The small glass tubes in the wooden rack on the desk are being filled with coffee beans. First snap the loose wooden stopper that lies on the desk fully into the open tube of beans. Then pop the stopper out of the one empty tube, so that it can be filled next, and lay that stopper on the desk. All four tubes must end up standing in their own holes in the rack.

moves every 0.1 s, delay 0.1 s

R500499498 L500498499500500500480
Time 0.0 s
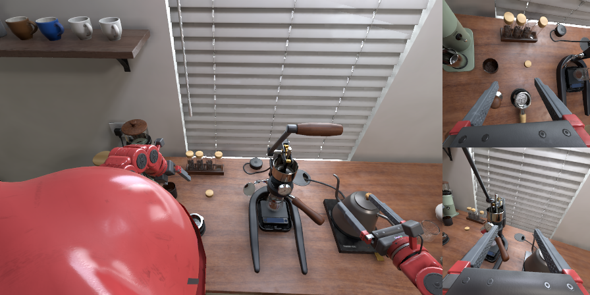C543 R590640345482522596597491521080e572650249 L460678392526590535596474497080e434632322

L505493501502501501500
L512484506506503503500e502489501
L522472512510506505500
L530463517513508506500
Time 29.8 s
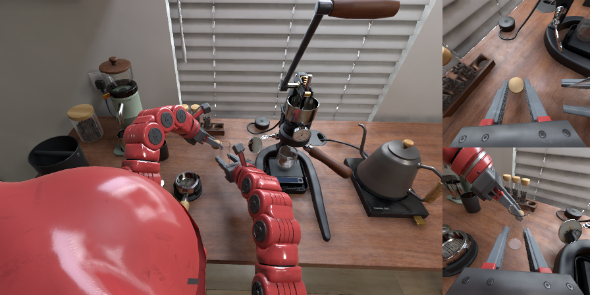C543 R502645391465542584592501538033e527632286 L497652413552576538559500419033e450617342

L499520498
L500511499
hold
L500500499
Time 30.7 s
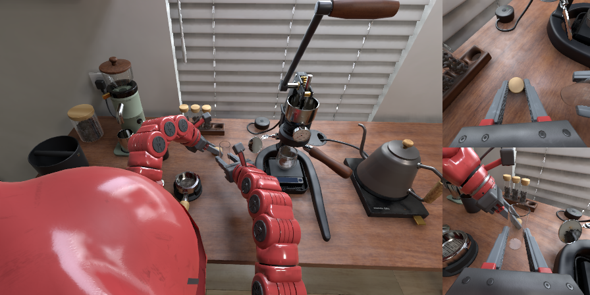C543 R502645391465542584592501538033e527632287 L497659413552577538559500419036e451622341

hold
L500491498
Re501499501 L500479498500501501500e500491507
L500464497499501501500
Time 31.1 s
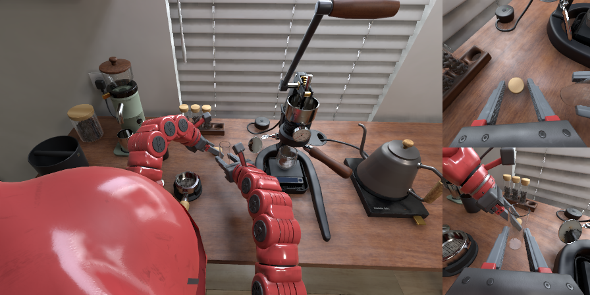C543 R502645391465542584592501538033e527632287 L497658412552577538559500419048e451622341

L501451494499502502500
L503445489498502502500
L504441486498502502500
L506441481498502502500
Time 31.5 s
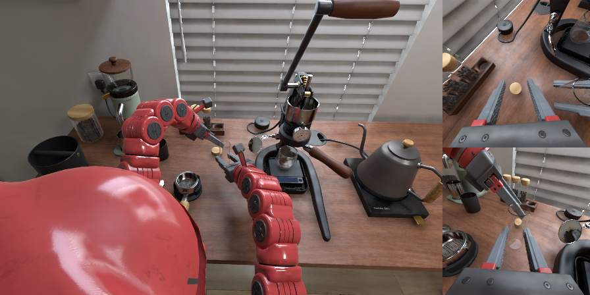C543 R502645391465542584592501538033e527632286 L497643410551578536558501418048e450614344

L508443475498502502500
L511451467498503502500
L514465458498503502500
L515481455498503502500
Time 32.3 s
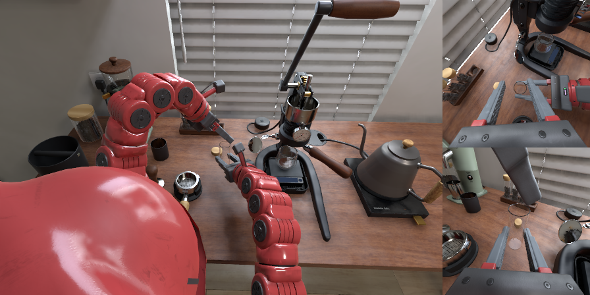C543 R502645391465542584592501538033e527632287 L504622390548582532554501416048e446597341

hold
hold
hold
hold
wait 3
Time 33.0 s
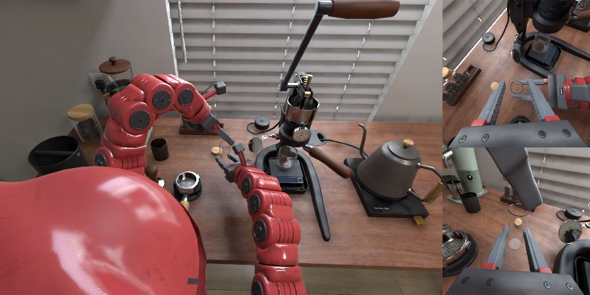C543 R502645391465542584592501538033e527632287 L505622389548582531554500416048e446597340

hold
L500508499500500500497
L500518499
L500523499
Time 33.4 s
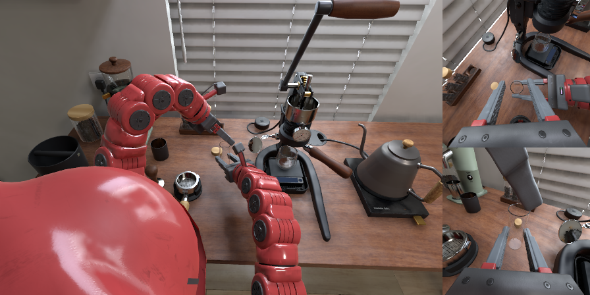C543 R502645391465542584592501538033e527632287 L505623389548582531554500416048e446597340

L500522499
L500513498
L500506498
hold
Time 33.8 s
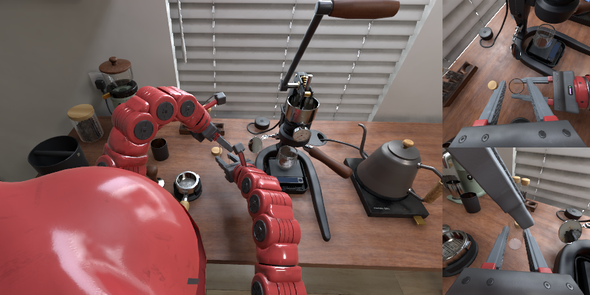C543 R502645391465542584592501538033e527632287 L505630389548582531554500416045e445602338

L500499499501501500460
L500499499501501500460
L500499499500500500460
L500498499500500500467
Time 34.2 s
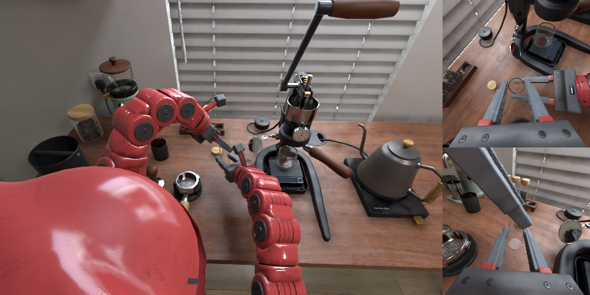C543 R502645391465542584592501538033e527632287 L505631389548582531553500415033e445603338

hold
hold
L500499498
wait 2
R500498499500500500527
hold
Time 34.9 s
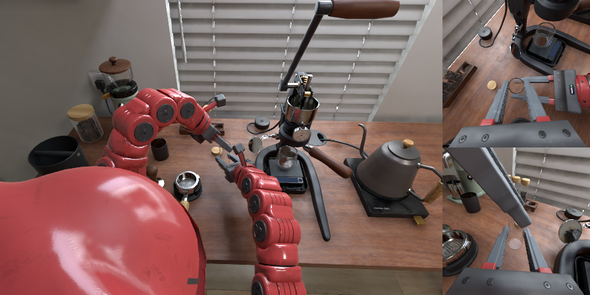C543 R502645391465542584592501538033e527632286 L505631389548582531553500415032e445603338

hold
L500498499
hold
hold
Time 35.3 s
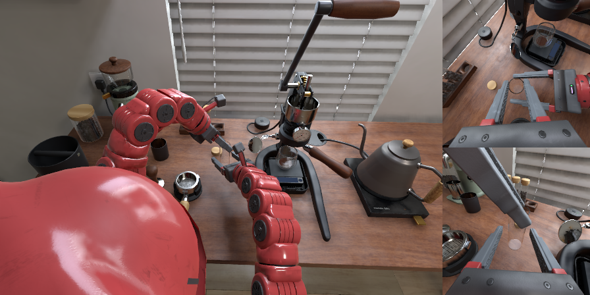C543 R502645391465542584592501538060e527632287 L505631389548582531553500415032e445603338

R502496494500500500520 L498497506
R505492486e504507493 L493495518501499500500
R509487476e503509486 L491492534501498501500
R513482468 L491491548502497502500
R515481463 L493489557
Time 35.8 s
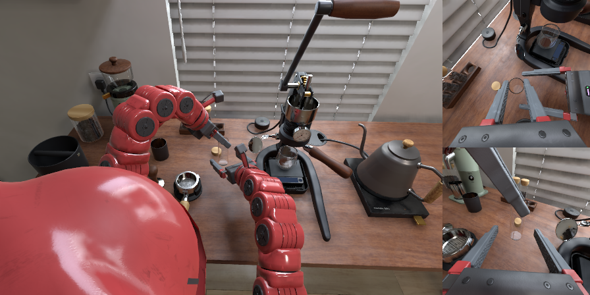C543 R503643388465542584592501538080e528634284 L503630395549582531554500416032e447602341

R516480462 L494489562503497502500
R515482465 L495490564503497502500
R513484470 L496490565503496503500
R509487479 L497494563503496503500
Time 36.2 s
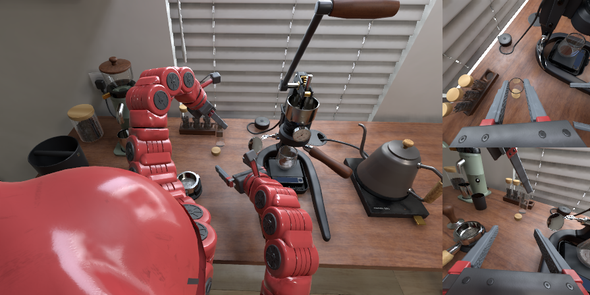C543 R508637375465542584592501538080e528636277 L501627415547582533555502417032e460597352

L498499560
L498504553503497503500
L499507544
L499508531503498503500
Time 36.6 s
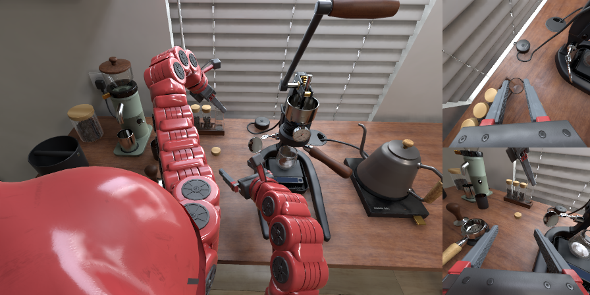C543 R510634370465542584592501538080e528636274 L501627436545582535558503418032e473586365

R500498498
L498500506
hold
R500499499 L500498499
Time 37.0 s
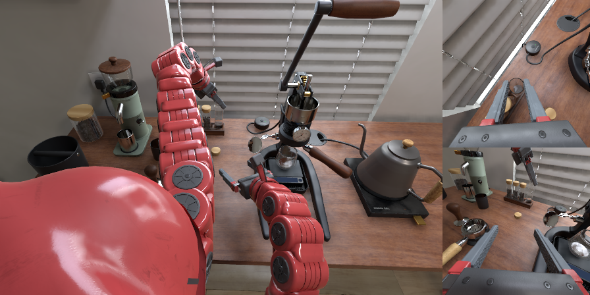C543 R510634370465542584592501538080e528636274 L500629444542582538559507419032e475580369

hold
hold
L500498499
hold
hold
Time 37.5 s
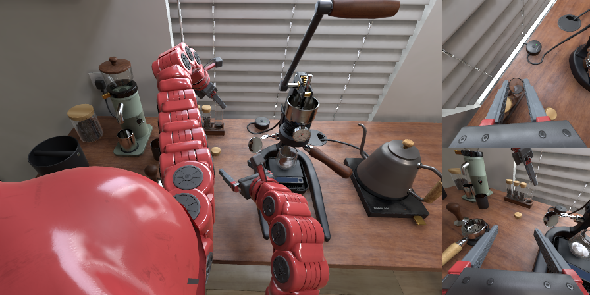C543 R510634370465542584592501538080e528636274 L500629444542582538559507420032e475581369

hold
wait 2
L500503498500500501500
L500508497
L500513497501500501500
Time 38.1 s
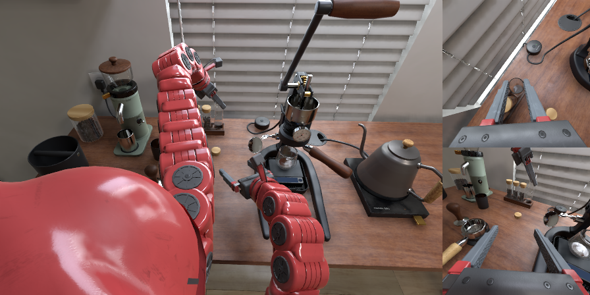C543 R511634370465542584592501538080e528636274 L500630444542582538559507420032e475581369

L499515498
L500515499
L500515499
L500511499
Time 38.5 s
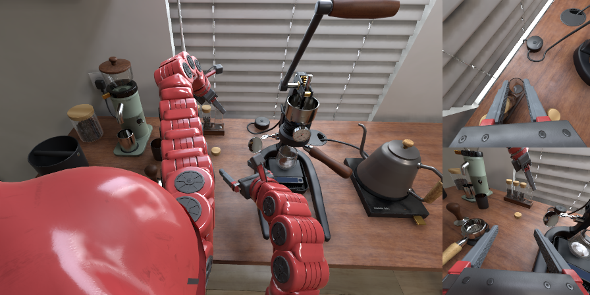C543 R511634370465542584592501538080e528636274 L500635444541582539559508420032e475586368

hold
L500501498
hold
hold
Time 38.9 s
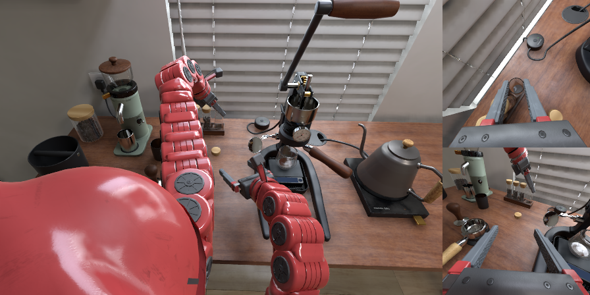C543 R511634370465542584592501538080e528636274 L500638444541582539559508420032e475588368

hold
L500499498499500500510
L500499498499500500508
hold
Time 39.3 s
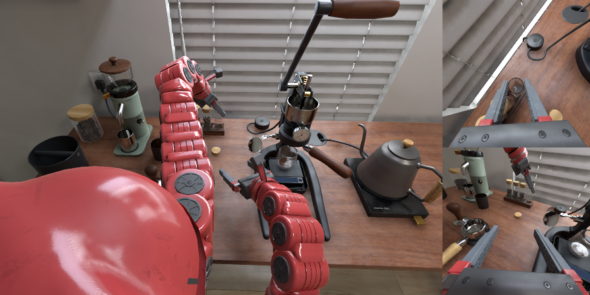C543 R511635370465542584592501538080e528636274 L500638444541582539559508420041e475589368

hold
L500492498
L500482498
L499471494500500500540
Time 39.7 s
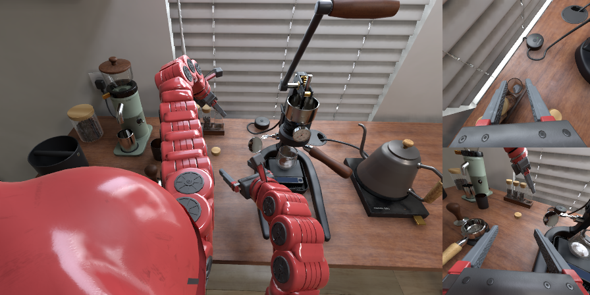C543 R511634370465542584592501538080e528636274 L500637444541583538559508420040e475588368

L497462487
L495460479
L493462472
L493468470
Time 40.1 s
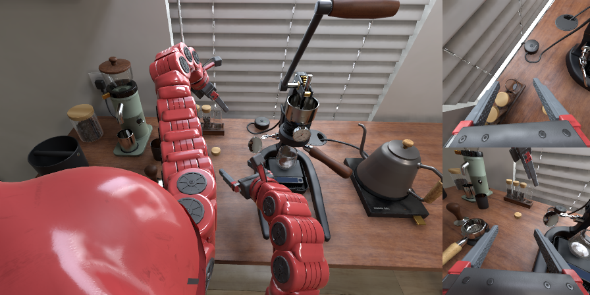C543 R511634370465542584592501538080e528636274 L499625440541582539559508420080e474584367

L493473473
L495480480
L497488488
hold
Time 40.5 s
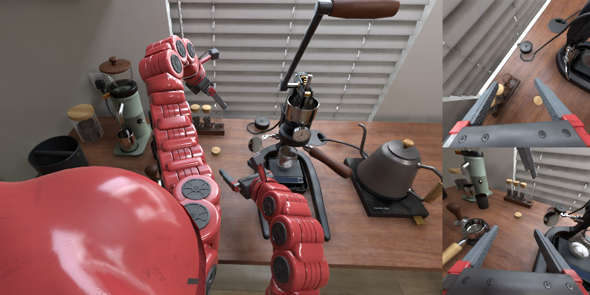C543 R511634370465542584592501538080e528636275 L497617432541582539559508420080e471584362

hold
hold
hold
hold
hold
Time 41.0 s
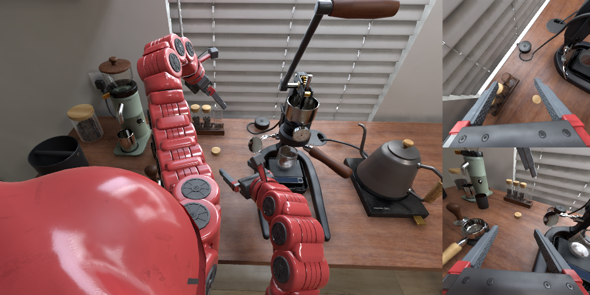C543 R511634370465542584592501538080e528636274 L497616431541583538559508420080e471583362

hold
hold
hold
hold
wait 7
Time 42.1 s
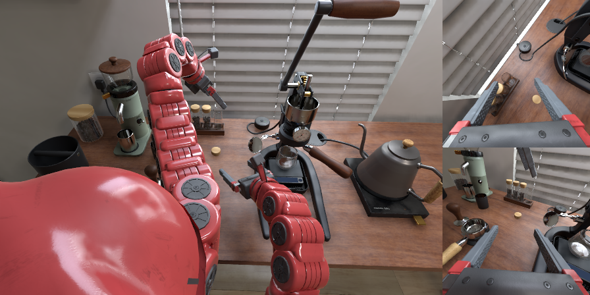C543 R511634370465542584592501538080e528636274 L497616431541583538559508420080e471583362

done
